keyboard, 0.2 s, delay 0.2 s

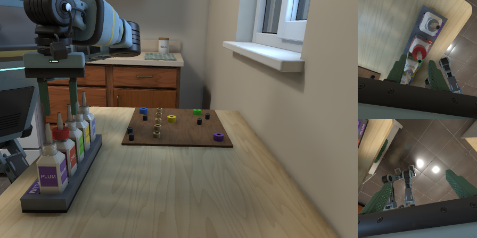R -540 112 453, 0 100 0, -60 0 -80, 110. L -251 186 586, 0 100 -1, -97 0 -26, 44. Base. Camera 1153, 1 32 95, 100 -4 0

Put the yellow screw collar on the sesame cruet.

L> d24 f7 w45 q11 z5
